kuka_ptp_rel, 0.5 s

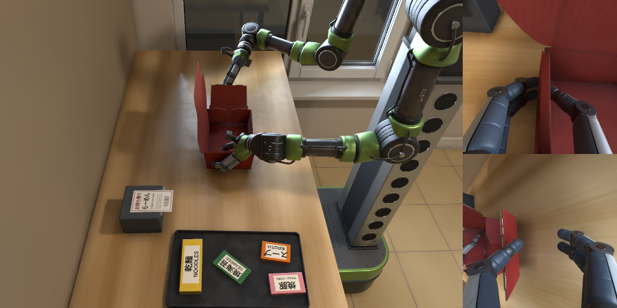R joints 35 0 91 77 -102 66, 498 -273 64, 45 48 -76, -3 -84 -55, 56, tips 0 -37 145, 12 36 146, -12 36 147. L joints -5 -11 100 52 -53 54, 546 116 31, 74 -4 -67, -6 -100 0, 5, tips 0 13 144, 12 -9 145, -12 -9 145. Torso joints 659. Base. Camera 568 948 928, -6 -69 -72, -100 5 3

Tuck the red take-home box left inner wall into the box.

R: PTP_REL {A1 0.09, A2 -0.11, A3 0.18, A4 0.04, A5 -0.09, A6 0.01}
R: GRIP(55.6)
L: PTP_REL {A1 -1.69, A2 -0.44, A3 0.47, A4 -3.03, A5 1.85, A6 0.63}
L: GRIP(0.0)
L: SET_thumb({thumb_x 0.0, thumb_y -1.1, thumb_z -0.6})
L: SET_index({index_x 0.0, index_y 1.8, index_z -0.1})
L: SET_middle({middle_x 0.0, middle_y 1.9, middle_z -0.7})
